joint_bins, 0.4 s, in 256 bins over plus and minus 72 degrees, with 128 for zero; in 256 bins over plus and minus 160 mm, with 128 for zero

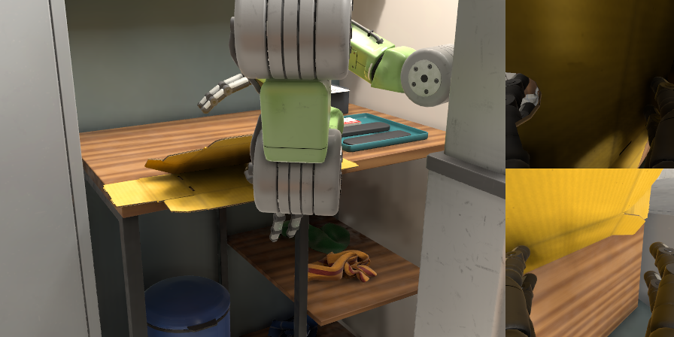R joints -17 -4 60 56 66 -113 -19, 538 76 901, 13 55 -82, 14 81 57, 126, tips 18 -74 147, 18 74 147, -18 74 147, -18 -74 147. L joints -37 -48 54 85 -9 -67 -119, 439 50 763, 67 -3 -74, 74 -2 67, 126, tips 18 74 147, 18 -75 147, -18 -74 146, -18 74 147. Torso joints 667. Base. Camera -495 560 1183, 85 -43 -32, -45 -89 -1

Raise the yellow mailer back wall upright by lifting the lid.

143 122 125 134 152 139 111 255 128 129 127 128 128 128 128 128 128 128 128 128 128 128 128 128 128 128 128 237 128 128 128 128 128 128 128 128 128 128 128 128 128 128 128 128
